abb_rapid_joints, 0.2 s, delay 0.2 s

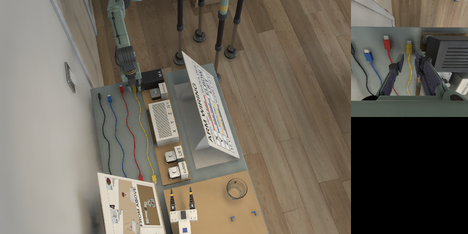R joints 35 96 -83 83 95 -97 2, 801 66 52, 0 0 -100, -73 68 0, 27. Torso joints 570. Base. Camera 1369 714 1504, -34 -25 -91, -55 83 -2
MoveAbsJ [35.2,95.7,-83.2,83.2,94.8,-97.4,1.5], vmax, fine, tool0;
g_MoveTo 27.2;
Set_torso [570.3];
Set_base [0.0,0.0,0.0];

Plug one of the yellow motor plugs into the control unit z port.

MoveAbsJ [35.8,93.4,-85.1,84.2,92.8,-95.1,1.7], vmax, fine, tool0;
Set_base [0.0,-0.1,0.0];
